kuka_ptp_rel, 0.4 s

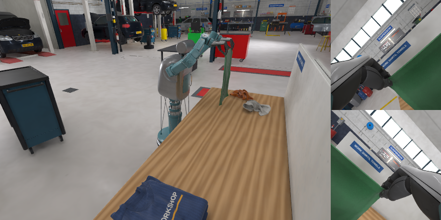R joints 130 35 -69 106 59 -96 64, 535 -134 1332, 53 0 -85, 85 0 53, 0, tips 13 38 125, 22 49 125, 4 49 126. L joints 146 36 -90 105 69 -82 70, 537 134 1331, 53 0 -85, -85 0 -53, 0, tips 15 -40 125, 22 -52 126, 5 -48 124. Torso joints 262. Base. Camera 832 -1794 1623, -42 79 -45, 89 46 -3

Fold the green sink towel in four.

R: PTP_REL {A1 0.04, A2 -0.20, A3 -0.03, A4 -0.27, A5 -0.02, A6 0.01, A7 -0.09}
L: PTP_REL {A1 -0.09, A2 0.08, A3 -0.04, A4 -0.06, A5 -0.04, A6 0.12, A7 -0.08}
SET_base({forward -4.6, left -46.1, turn_left 0.00})
